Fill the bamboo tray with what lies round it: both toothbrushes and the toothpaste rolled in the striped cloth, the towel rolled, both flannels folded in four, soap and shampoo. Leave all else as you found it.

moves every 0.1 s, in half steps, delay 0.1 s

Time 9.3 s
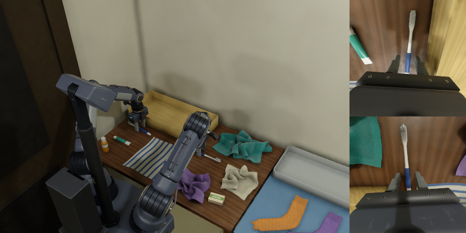C539 R518840597500600500448500415040e510738532 L433840651500600500566500576041e386738604

R499510498 L499510498
hold
hold
hold
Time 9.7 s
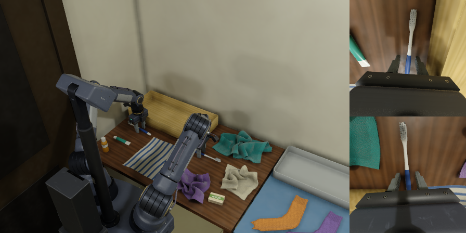C539 R518843597500600500448500415040e510739532 L432843651500600500566500576041e387740605

R501498497500500500497 L501498497500500500497
R501498497500502500497 L501498497500500500497
hold
L502498499
R499498498498500501497 L502498499500500500497
L501498497
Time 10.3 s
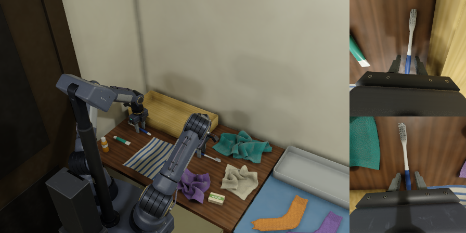C539 R518842597500600500447500415034e510739532 L433843651500600500565500576035e387740605

R499500498500500500497 L501498497500500500497
hold
R501498497500500500497 L501498497500500500497
hold
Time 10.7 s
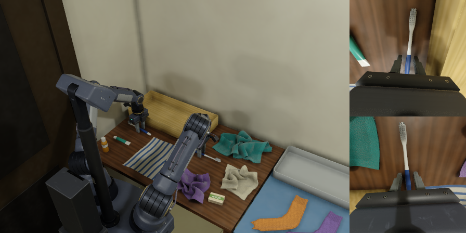C539 R518843597500600500447500415028e510739533 L433843651500600500565500576029e387740605

R501498497500500500497 L499498498500500500497
L499498498
R499500498500500500497 L499498498500500500497
hold
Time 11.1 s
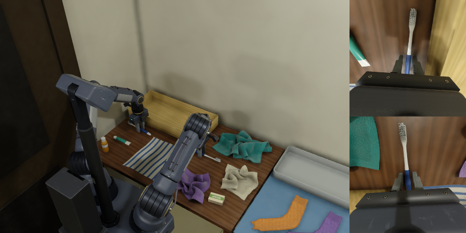C539 R518842597500600499447499415022e510739533 L433843651500600500565500576023e387740605

R499498498500500500497 L501498497500500500497
R501498497
R501498497500500500497 L501498497500500500497
hold
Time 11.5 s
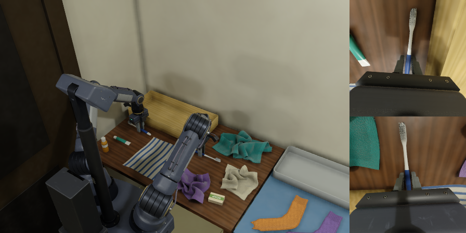C539 R518843597500600499447499415016e510739533 L433843651500600500565500576017e387740605

R499498498500500500497 L499498498500500500497
hold
R499498498502500499497 L499498498500500500497
hold
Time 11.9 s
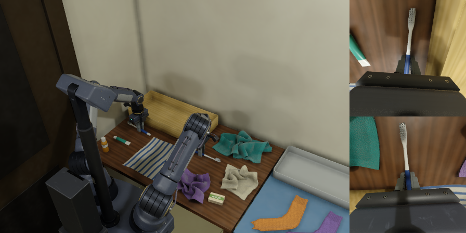C539 R518843597500600499447499415014e510740533 L433843651500600499566500576014e387740605

R501498497500500500497 L501498497502500499497
R501500497500500500497 L501498497502500499497
R501500497501500502497 L499498498500500500497
R501498497500500500497 L499498498500500500497
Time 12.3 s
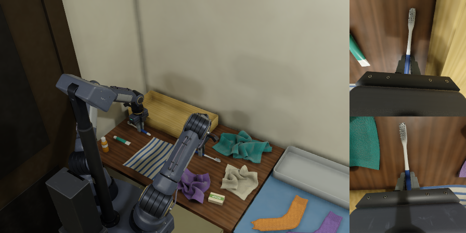C539 R518843597500600500447500415014e510739533 L433842651500600500566500576013e387740605

R500498500500500500497 L501498497500500500497
R499496498500500500497 L501496497500500500497
R498490497500500500497 L501492497500500500497
R497482495500500500497 L499484496500500500497
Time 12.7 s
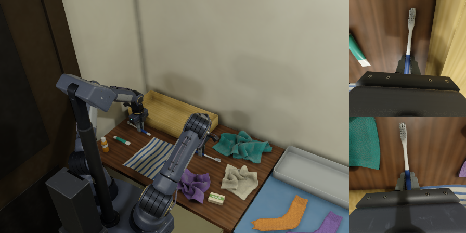C539 R518842597500600499447499415014e510739533 L433842651500600500566500576013e387740605

R493474497500500500497 L498478494500500500497
R491472497500500500497 L497476495500500500497
R489474495500500500497 L495478493500500500497
R485484496500500500497 L495480489500498500497
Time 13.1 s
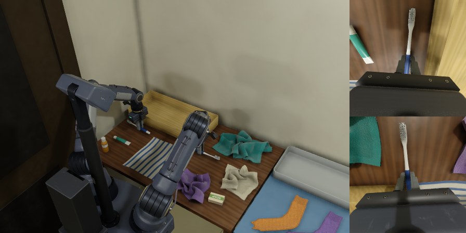C539 R517837597500600499447499415014e510737531 L432838651500600500566500576013e386738603

R479492498500500500497 L495484486500498500497
R469496497500500500497 L494486480500498500497
R457496498500500500497 L493488473500498500497
R442496501502500499497 L492488467501496502497
